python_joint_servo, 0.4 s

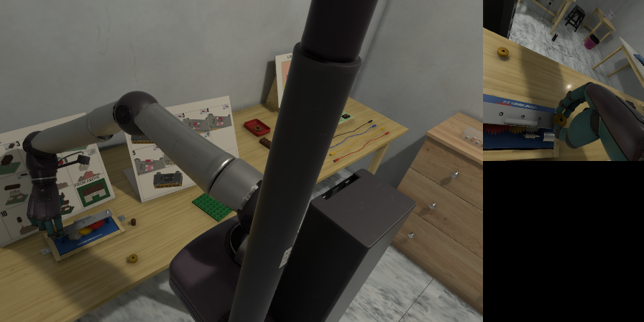R joints -14 80 22 45 5 83 -135, 536 278 833, -1 0 -100, -92 39 1, 17, tips 14 30 124, 24 63 125, 6 63 125, -10 41 61, -21 39 56. Torso joints 751. Base. Camera -192 380 1621, 53 -59 -61, -66 -74 14
arm.servo_j([-0.251, 1.401, 0.382, 0.786, 0.081, 1.442, -2.363])
arm.gripper.move(0.017)
arm.move_thumb(0.014, 0.030, 0.124)
arm.move_index(0.024, 0.063, 0.125)
arm.move_middle(0.006, 0.063, 0.125)
arm.move_ring(-0.010, 0.041, 0.061)
arm.move_little(-0.021, 0.039, 0.056)
torso.move(0.751)
base.move(0.000, 0.000, 0.000)

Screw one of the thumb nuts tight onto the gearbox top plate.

arm.servo_j([-0.047, 1.176, 0.418, 1.358, 0.460, 0.643, -1.861])
arm.gripper.move(0.002)
arm.move_thumb(0.017, 0.048, 0.118)
arm.move_index(0.022, 0.053, 0.122)
arm.move_middle(0.005, 0.054, 0.122)
arm.move_ring(-0.010, 0.042, 0.057)
arm.move_little(-0.021, 0.040, 0.053)
